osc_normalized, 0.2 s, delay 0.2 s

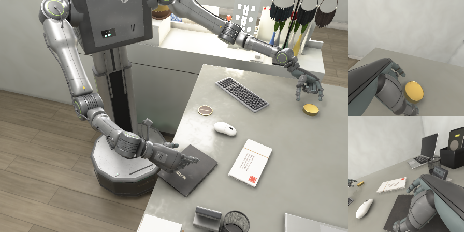R 783 9 88, -25 76 -60, 95 32 1, 62, tips 18 1 148, 18 110 149, 7 52 89, -12 48 79, -26 46 71. L 747 750 52, 65 -37 -66, -50 -87 0, 62, tips 18 -1 148, 18 -110 149, 8 -52 88, -12 -48 79, -26 -47 71. Camera 1367 -369 944, -64 35 -69, 48 88 1

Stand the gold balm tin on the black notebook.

[0.000, 0.000, 0.000, 0.000, 0.000, 0.000, -0.09, 0.000, 0.000, 0.000, 0.000, 0.000, 0.000, 0.000, 0.000, 0.000, 0.000, 0.000, 0.000, 0.000, 0.000, 0.000, 0.000, 0.000, 0.000, 0.000, 0.000, 0.000, -0.09, 0.000, 0.000, 0.000, 0.000, 0.000, 0.000, 0.000, 0.000, 0.000, 0.000, 0.000, 0.000, 0.000, 0.000, 0.000]
